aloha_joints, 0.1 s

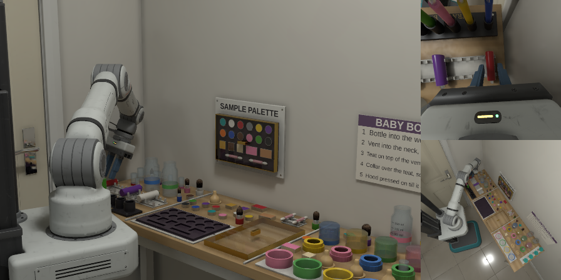R joints -57 63 57 20 78 -148, 350 591 52, -43 -5 -90, -28 95 9, 29. Torso joints 527. Base. Camera -371 -1378 613, 48 85 -21, 87 -50 0
[-1.001, 1.102, 0.986, 0.351, 1.359, -2.578, 0.27, 0.527, 0.000, 0.000, 0.000]

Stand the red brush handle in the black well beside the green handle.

[-0.999, 1.107, 0.994, 0.357, 1.342, -2.589, 0.27, 0.527, 0.000, 0.000, 0.000]
